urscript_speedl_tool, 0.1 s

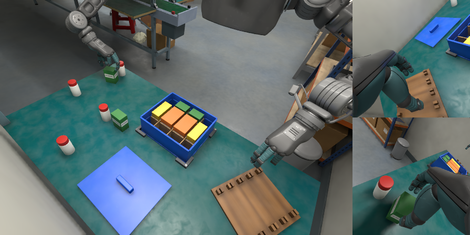R -296 537 806, -1 100 0, 97 1 -25, 66, tips 15 6 125, 23 86 125, 6 87 126, -10 40 66. L 301 452 275, 0 100 -1, 82 0 57, 70, tips 15 -4 124, 24 -89 126, 7 -89 126, -10 -40 66. Base. Camera 630, 6 74 67, 100 -8 0

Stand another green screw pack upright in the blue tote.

speedl(in_tool([0.001, 0.001, 0.045, 0.00, 0.00, 0.00]), a=5) # right
rq_move(98) # right
set_thumb([0.001, 0.016, 0.000]) # right
set_index([0.000, -0.023, 0.000]) # right
set_middle([0.000, -0.024, 0.000]) # right
set_ring([0.000, 0.000, 0.000]) # right
speedl(in_tool([0.000, 0.000, 0.000, 0.00, 0.00, 0.00]), a=5) # left
rq_move(70) # left
set_thumb([0.000, 0.000, 0.000]) # left
set_index([0.000, 0.000, 0.000]) # left
set_middle([0.000, 0.000, 0.000]) # left
set_ring([0.000, 0.000, 0.000]) # left
set_base([0.000, 0.000, 0.00])
